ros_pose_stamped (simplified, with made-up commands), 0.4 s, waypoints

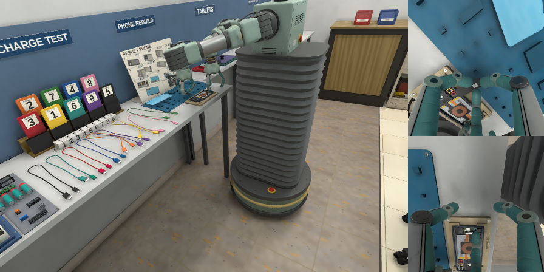R 353 106 838, 0 -10 -99, -88 48 -5, 74, tips 0 -45 146, 39 23 147, -40 22 147. L 457 260 837, 10 -2 -100, 99 -8 10, 16, tips 0 16 132, 14 -7 132, -14 -7 132. Base. Camera -327 1200 1310, 49 -68 -54, -84 -54 -8
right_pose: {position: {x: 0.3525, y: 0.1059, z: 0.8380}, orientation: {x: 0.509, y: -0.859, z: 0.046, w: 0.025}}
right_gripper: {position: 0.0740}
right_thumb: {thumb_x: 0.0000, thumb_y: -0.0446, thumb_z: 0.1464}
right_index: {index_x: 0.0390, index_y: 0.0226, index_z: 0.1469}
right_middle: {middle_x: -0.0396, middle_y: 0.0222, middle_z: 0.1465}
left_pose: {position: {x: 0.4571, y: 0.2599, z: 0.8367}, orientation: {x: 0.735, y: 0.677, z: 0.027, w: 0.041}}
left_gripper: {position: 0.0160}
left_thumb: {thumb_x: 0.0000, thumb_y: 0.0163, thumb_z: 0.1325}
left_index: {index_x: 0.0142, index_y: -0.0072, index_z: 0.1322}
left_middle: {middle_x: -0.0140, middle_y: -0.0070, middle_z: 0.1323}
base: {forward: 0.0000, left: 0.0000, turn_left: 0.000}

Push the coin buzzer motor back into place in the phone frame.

right_pose: {position: {x: 0.3578, y: 0.1061, z: 0.8371}, orientation: {x: 0.576, y: -0.816, z: 0.047, w: 0.022}}
right_gripper: {position: 0.0712}
right_thumb: {thumb_x: 0.0000, thumb_y: -0.0448, thumb_z: 0.1464}
right_index: {index_x: 0.0393, index_y: 0.0229, index_z: 0.1469}
right_middle: {middle_x: -0.0349, middle_y: 0.0201, middle_z: 0.1466}
left_pose: {position: {x: 0.4572, y: 0.2597, z: 0.8368}, orientation: {x: 0.733, y: 0.679, z: 0.027, w: 0.040}}
left_gripper: {position: 0.0011}
left_thumb: {thumb_x: 0.0000, thumb_y: 0.0141, thumb_z: 0.1310}
left_index: {index_x: 0.0096, index_y: -0.0059, index_z: 0.1298}
left_middle: {middle_x: -0.0090, middle_y: -0.0050, middle_z: 0.1297}
base: {forward: -0.0006, left: 0.0000, turn_left: 0.000}
